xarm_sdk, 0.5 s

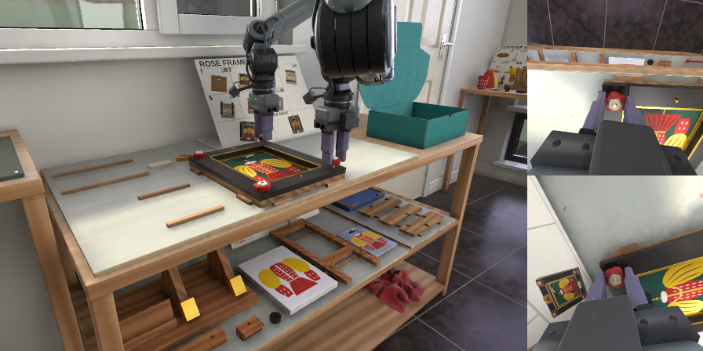R 304 -225 64, 0 0 -100, -78 62 0, 33. L 67 -83 64, 0 1 -100, 62 78 1, 32. Base. Camera -69 712 326, 35 -87 -36, -93 -37 -1
right.set_servo_cartesian([304.2, -224.7, 64.3, 179.9, -0.1, -128.5])
right.set_gripper_position(294)
left.set_servo_cartesian([66.6, -82.9, 64.3, 179.6, 0.0, 141.5])
left.set_gripper_position(288)
base.move(0.0, 0.0, 0.0)

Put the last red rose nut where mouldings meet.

right.set_servo_cartesian([304.1, -224.9, 56.6, 179.9, -0.1, -128.5])
right.set_gripper_position(201)
left.set_servo_cartesian([66.5, -82.9, 56.0, 179.6, 0.0, 141.5])
left.set_gripper_position(200)
base.move(0.1, 0.2, 0.0)
